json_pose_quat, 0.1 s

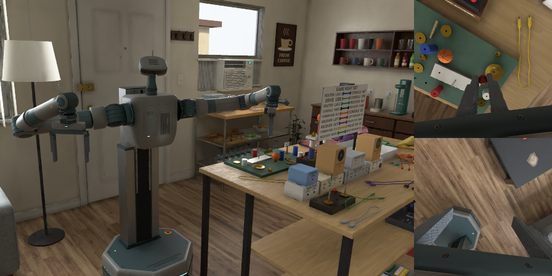R 285 -543 234, 0 -1 -100, -63 -78 0, 128. L 444 597 238, -1 0 -100, 63 -77 0, 18. Base. Camera 1789 -1003 712, -75 62 -24, 63 78 3
{"right": {"position": [0.285, -0.543, 0.234], "rotation": [0.002, 0.943, -0.334, 0.001], "gripper": 0.128}, "left": {"position": [0.444, 0.597, 0.238], "rotation": [0.001, -0.942, -0.336, 0.002], "gripper": 0.018}, "base": [0.000, 0.000, 0.000]}

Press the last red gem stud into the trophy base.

{"right": {"position": [0.285, -0.544, 0.233]}, "left": {"position": [0.443, 0.597, 0.238], "rotation": [0.000, -0.942, -0.337, 0.002], "gripper": 0.009}, "base": [0.041, -0.025, -0.010]}
